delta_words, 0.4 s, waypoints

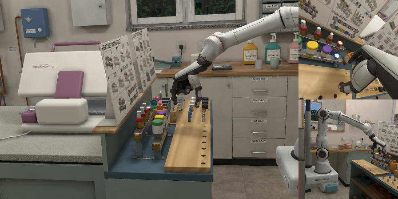R 143 414 1525, -1 100 1, -83 -1 56, 57, tips 22 13 176, 21 122 178, 9 62 105, -14 58 92, -31 56 82. Base. Camera 1435, -1 25 97, 100 5 0

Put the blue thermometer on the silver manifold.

R right 62 up 24 away 6 ccw 16 open 3t499498500i500500500m500500500r500500501l500500502 B500500500
